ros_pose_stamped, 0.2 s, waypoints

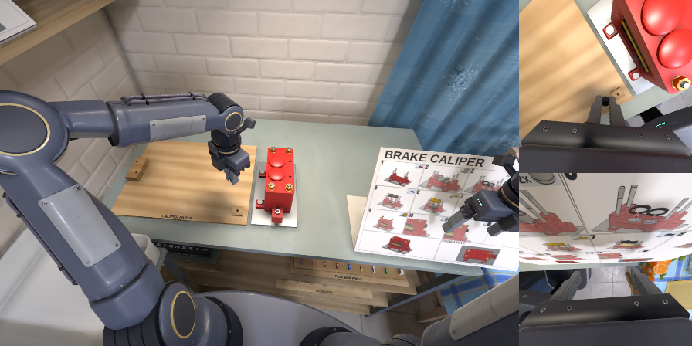R 383 -420 967, 0 1 -100, 12 -99 -1, 92. L 435 176 943, 0 1 -100, -52 -85 -1, 13. Base. Head 12 50. Camera 48 15 1462, 62 13 -77, 20 -98 0
right_pose: {position: {x: 0.3826, y: -0.4197, z: 0.9668}, orientation: {x: -0.998, y: -0.062, z: 0.000, w: 0.003}}
right_gripper: {position: 0.0919}
left_pose: {position: {x: 0.4347, y: 0.1762, z: 0.9427}, orientation: {x: -0.962, y: 0.272, z: 0.000, w: 0.003}}
left_gripper: {position: 0.0128}
base: {forward: 0.0000, left: 0.0000, turn_left: 0.000}
head: {pan: 0.203, tilt: 0.878}

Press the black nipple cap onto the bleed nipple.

right_pose: {position: {x: 0.3825, y: -0.4198, z: 0.9668}, orientation: {x: -0.998, y: -0.062, z: 0.000, w: 0.003}}
left_pose: {position: {x: 0.4191, y: 0.1277, z: 0.9660}, orientation: {x: -0.973, y: 0.229, z: -0.001, w: 0.000}}
left_gripper: {position: 0.0004}
